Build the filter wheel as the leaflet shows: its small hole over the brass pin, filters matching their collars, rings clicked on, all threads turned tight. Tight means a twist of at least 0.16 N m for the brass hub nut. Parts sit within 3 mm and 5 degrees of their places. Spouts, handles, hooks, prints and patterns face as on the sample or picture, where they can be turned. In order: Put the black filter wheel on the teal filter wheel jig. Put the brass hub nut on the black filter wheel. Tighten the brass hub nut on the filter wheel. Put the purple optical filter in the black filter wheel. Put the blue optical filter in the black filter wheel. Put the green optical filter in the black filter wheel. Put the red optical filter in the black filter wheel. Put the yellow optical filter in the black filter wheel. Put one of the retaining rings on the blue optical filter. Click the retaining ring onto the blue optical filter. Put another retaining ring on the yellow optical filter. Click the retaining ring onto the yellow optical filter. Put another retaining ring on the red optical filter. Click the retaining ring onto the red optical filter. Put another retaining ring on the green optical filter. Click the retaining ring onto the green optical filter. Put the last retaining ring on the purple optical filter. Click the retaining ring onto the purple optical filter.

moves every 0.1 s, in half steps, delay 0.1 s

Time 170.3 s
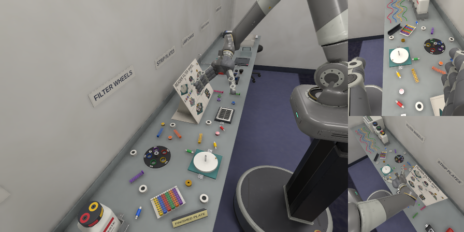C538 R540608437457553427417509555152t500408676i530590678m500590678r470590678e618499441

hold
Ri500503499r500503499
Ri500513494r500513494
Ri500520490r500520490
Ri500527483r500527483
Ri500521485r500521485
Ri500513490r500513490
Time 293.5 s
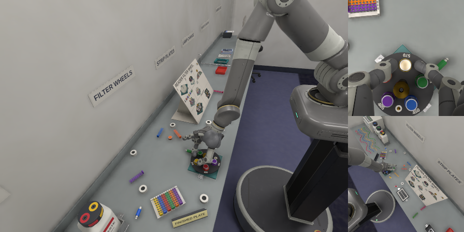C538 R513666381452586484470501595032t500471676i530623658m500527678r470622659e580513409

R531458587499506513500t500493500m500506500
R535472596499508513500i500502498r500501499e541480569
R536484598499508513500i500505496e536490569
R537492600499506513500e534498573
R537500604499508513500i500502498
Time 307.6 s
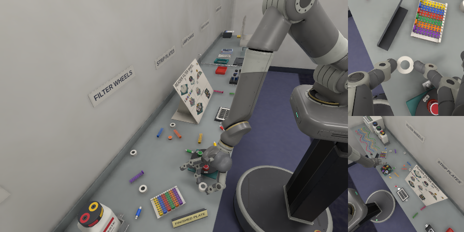C538 R515664349452583471445498583031t500470676i530605671m500524678r470608671e578515388

R494474596500538500500t500509497i500492504m500487495
R495486598502538499500t500510497i500495502m500485495
R495498593502536499500i500497501
R493510587501534502500i500497501
R497524563501524502500t500509498i500497501m500488497
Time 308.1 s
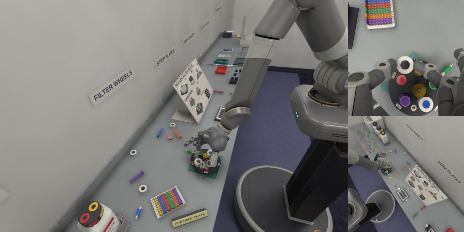C538 R513661375445583488477498597030t500471676i530597675m500524678r470607671e582510391

R499532536502514499500m500487496e479522485
R499522513502508499500m500488496e487516482
Rt500507498m500489497e496506490
Rt500504499m500494498
R501498502i500503499r500503498
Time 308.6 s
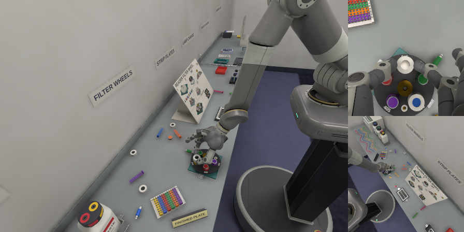C538 R513666380445583493484497599031t500471676i530595676m500525678r470607671e579514390

R500502500i500505498m500493498r500504497
R500506500i500506497r500504497
R502512499
R502514499
R500514500
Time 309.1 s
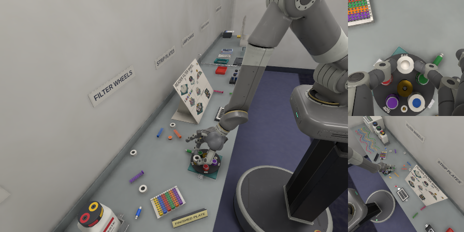C538 R514668380445583493484497599031t500471676i530601673m500525678r470607671e577515389

R500514500i500501500r500505496
R500512500
R500510500
R500508500
R500506500
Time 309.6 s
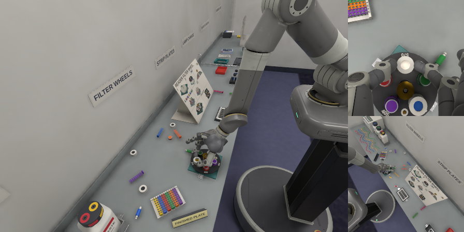C538 R513671380445583493484497599031t500471676i530602673m500525678r470606671e575518389

R500504500
hold
hold
Rt500503499m500494499r500505497
Rt500501500m500498500r500502499
Rt500499500m500501500r500500501
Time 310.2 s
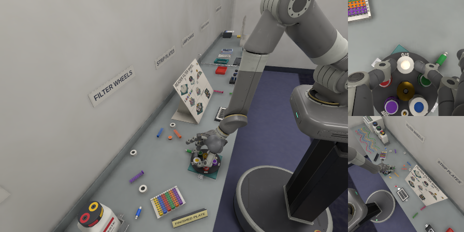C538 R513672380445583493484497599032t500470676i530602673m500526679r470607671e575518389

Rt500498500m500502500
Rt500496500m500503500
Rt500496500m500504500
Rt500498500i500506496m500504500r500506496
Ri500514491r500513491
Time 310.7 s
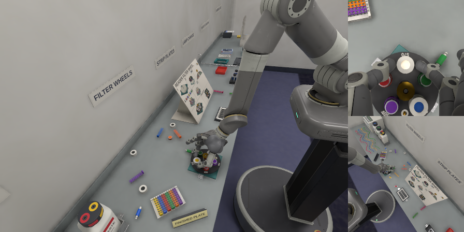C538 R513672380445583493484497599041t500466676i530603672m500530679r470606672e575518389

Ri500516489r500509494
Ri500513490r500511491
Ri500509493r500509492
R501498502i500506495r500508493
R501494502i500504497r500505495
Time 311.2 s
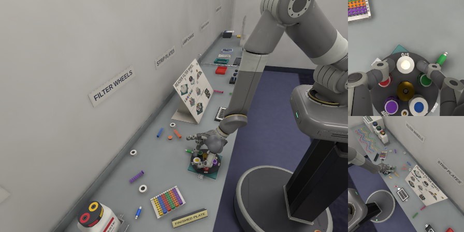C538 R514672380445583493484497599042t500466676i530622659m500532679r470621660e575518389

R500486500r500503497
R500478500t500505500m500494500
R500480500t500513500m500486500
R500488500t500513500
R500494500t500513500m500492499
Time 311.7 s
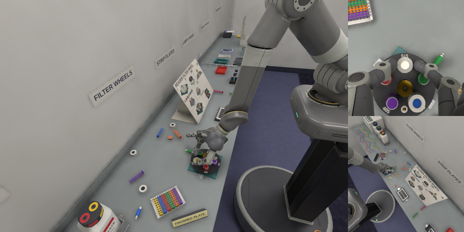C538 R513667380445583493484497599022t500475676i530624657m500521679r470624657e578515390

R500496500t500506500m500493499
Rt500501499m500497499
Rt500506497i500498502m500489496r500498502
Rt500503500i500501500m500498500r500501500
Rt500506498i500498502m500493497r500498502
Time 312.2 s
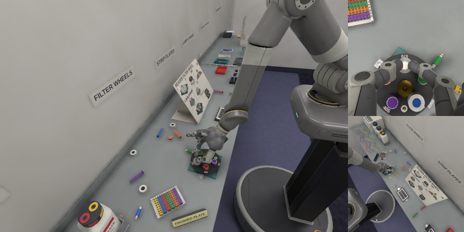C538 R513667380445583493484497599004t500484675i530624657m500511676r470624657e578514390

Rt500511496i500495504m500485494r500493506
R500502500t500499501i500501499m500503502r500500499
R500504500
R500504500
R500504500r500502499
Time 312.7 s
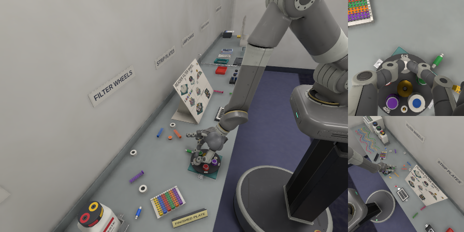C538 R513668380445583493484497599005t500485675i530624657m500513678r470623657e578515390

R500506500m500501500r500500501
R500510500r500500501
R501516502
R501524502500500500500
R502532503t500498501
